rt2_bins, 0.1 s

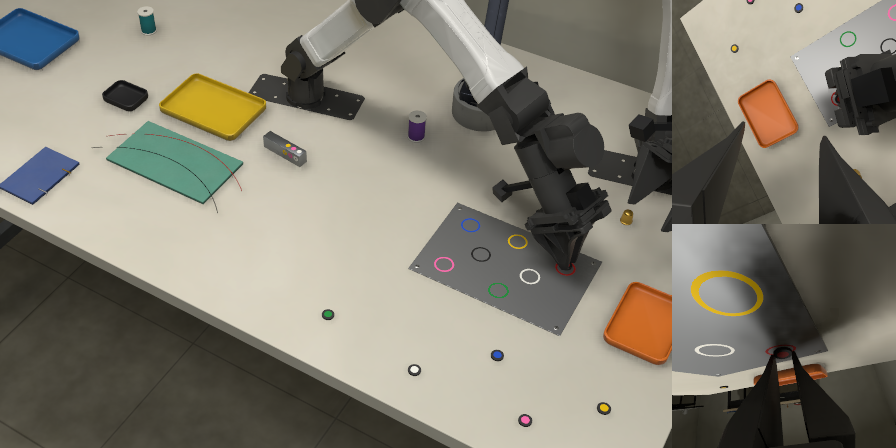R 301 204 17, 29 58 -76, -90 43 -1, 17. L 315 296 166, 43 -14 -89, -75 -61 -26, 75. Camera 1313 231 1103, -64 -25 -72, -35 94 -1

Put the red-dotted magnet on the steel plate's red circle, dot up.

0 128 128 128 128 128 128 205 128 128 128 128 128 128 0
